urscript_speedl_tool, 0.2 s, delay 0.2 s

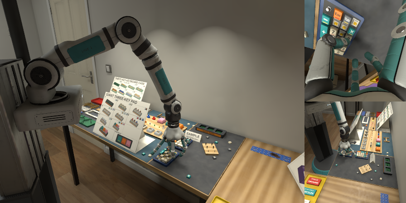R 104 583 817, 4 99 -11, 41 -12 -91, 51, tips 0 -34 147, 113 -37 129, 20 27 147, -20 27 146, -111 -35 131. Base. Camera 644, -1 34 94, 100 2 0

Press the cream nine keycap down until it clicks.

speedl(in_tool([-0.002, -0.004, 0.032, 0.00, 0.00, 0.00]), a=5)
rq_move(171)
set_thumb([0.000, 0.000, 0.000])
set_index([0.000, 0.000, 0.000])
set_middle([0.000, 0.000, 0.000])
set_ring([0.000, 0.000, 0.000])
set_little([0.000, 0.000, 0.000])
set_base([0.000, 0.000, 0.00])
